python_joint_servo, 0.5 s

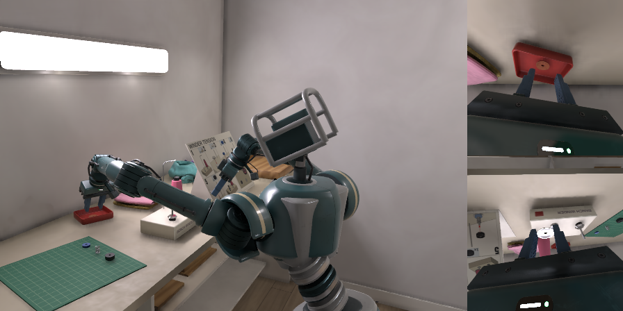R joints 106 19 -72 118 -94 89 -117, 366 44 134, 41 33 -85, -62 78 0, 31. L joints -61 142 49 58 114 -56 14, 674 376 58, 48 1 -88, -2 100 -1, 40. Torso joints 223. Base. Camera -648 864 553, 73 -65 -21, -66 -75 3
right.servo_j([1.855, 0.328, -1.254, 2.058, -1.632, 1.545, -2.037])
right.gripper.move(0.031)
left.servo_j([-1.062, 2.470, 0.849, 1.018, 1.998, -0.983, 0.238])
left.gripper.move(0.040)
torso.move(0.223)
base.move(0.000, 0.000, 0.000)

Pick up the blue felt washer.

right.gripper.move(0.028)
left.servo_j([-0.915, 2.347, 0.771, 1.154, 2.014, -1.219, 0.335])
left.gripper.move(0.037)
base.move(0.000, 0.000, -0.001)
